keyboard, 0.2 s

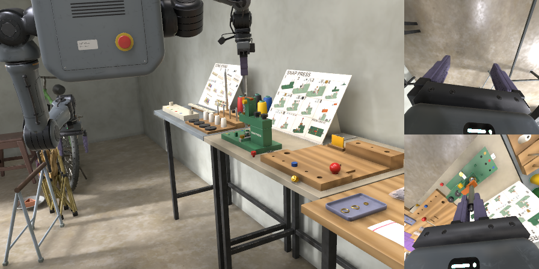R 161 165 1529, 0 100 -1, 9 1 100, 15. L -583 446 1513, 0 100 0, -98 0 -19, 94. Base. Camera 1268, -2 26 96, 100 7 0

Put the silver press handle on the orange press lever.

R> f3 w1 x15
